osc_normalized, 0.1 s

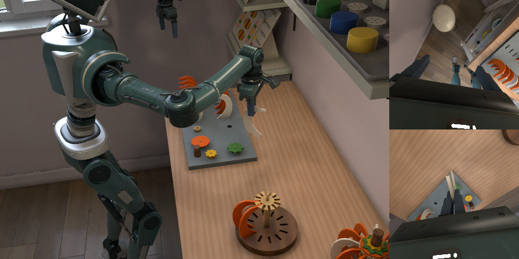R 434 -461 1078, 1 -1 -100, -82 -57 -1, 5. L 507 260 1105, 0 0 -100, 0 -100 0, 110. Base. Camera -308 -1430 1902, 38 71 -59, 85 -52 -7

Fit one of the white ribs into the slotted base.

[-0.041, -0.126, -0.035, 0.001, -0.002, -0.247, 1.00, 0.000, 0.000, 0.000, 0.000, 0.000, 0.000, -1.00, 0.000, 0.000, 0.000]
